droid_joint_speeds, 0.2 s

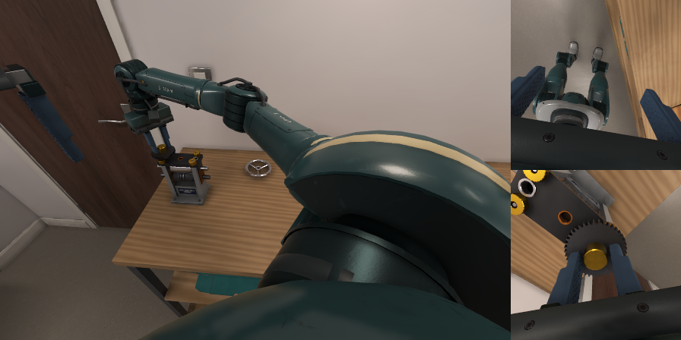R joints 86 31 -76 48 -101 97 -160, 618 -309 223, 0 -1 -100, 7 100 0, 32. L joints 129 9 -90 88 -52 97 -98, 351 -32 445, 0 0 -100, 0 -100 0, 110. Torso joints 496. Base. Head -54 41. Camera 78 -68 572, 44 -61 -66, -81 -58 0

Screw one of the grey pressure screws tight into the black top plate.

[-0.11, -0.04, 0.27, -0.02, -0.23, 0.10, 1.41, 0.87, 0.00, 0.00, 0.00, 0.01, 0.00, 0.00, 0.00, 0.00, 0.002, 0.000, 0.000, 0.00, 0.00, 0.00]
